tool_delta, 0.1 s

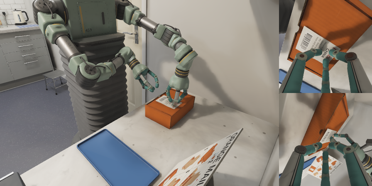R 70 414 792, 61 59 -53, 44 -81 -39, 21, tips 0 -19 147, 16 9 147, -16 9 147. L 169 448 709, -10 99 8, 94 7 32, 23, tips 0 19 146, 17 -10 146, -17 -9 146. Base. Camera 538, -1 49 87, 100 1 0

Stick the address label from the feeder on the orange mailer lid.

R455524477515500500501i500500499m500500499 L501501508501501500511t500510503i500500500m495495502 B500500500
